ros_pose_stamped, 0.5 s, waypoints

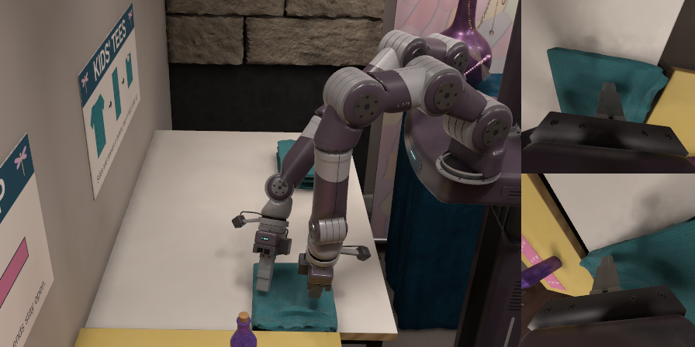R 477 263 50, 11 52 -85, -23 -82 -53, 0. L 362 279 53, 6 -27 -96, 1 96 -27, 0. Base. Camera 425 1382 967, 5 -87 -49, -100 -6 2
right_pose: {position: {x: 0.4769, y: 0.2632, z: 0.0503}, orientation: {x: -0.953, y: 0.127, z: -0.024, w: 0.275}}
right_gripper: {position: 0.0000}
left_pose: {position: {x: 0.3616, y: 0.2786, z: 0.0535}, orientation: {x: -0.001, y: 0.990, z: -0.137, w: 0.030}}
left_gripper: {position: 0.0000}
base: {forward: 0.0000, left: 0.0000, turn_left: 0.000}

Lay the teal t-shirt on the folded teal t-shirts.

right_pose: {position: {x: 0.4785, y: 0.2570, z: 0.0513}, orientation: {x: -0.952, y: 0.127, z: -0.022, w: 0.278}}
right_gripper: {position: 0.0035}
left_pose: {position: {x: 0.3642, y: 0.2727, z: 0.0548}, orientation: {x: -0.001, y: 0.991, z: -0.131, w: 0.028}}
base: {forward: 0.0197, left: -0.0462, turn_left: 0.000}
